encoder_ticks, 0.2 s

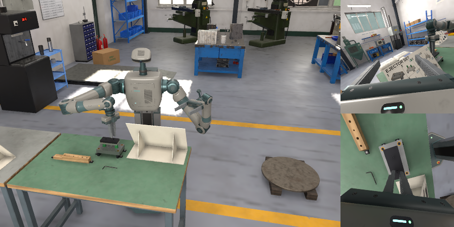R joints 82 44 -74 127 91 -101 -152, 477 -187 1004, 0 1 -100, -82 58 0, 17. L joints 6 33 46 142 -80 77 -18, 442 318 1184, 71 -70 -7, -71 -70 -13, 128. Torso joints 717. Base. Camera 2160 282 2002, -90 -3 -44, -3 100 -1
2980,2544,1206,3496,3086,895,320,17,2111,2428,2576,3668,1135,2929,1839,128,717,0,0,2048

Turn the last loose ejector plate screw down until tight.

2958,2543,1195,3495,3059,906,244,17,2111,2429,2576,3668,1135,2929,1839,128,717,0,0,2048
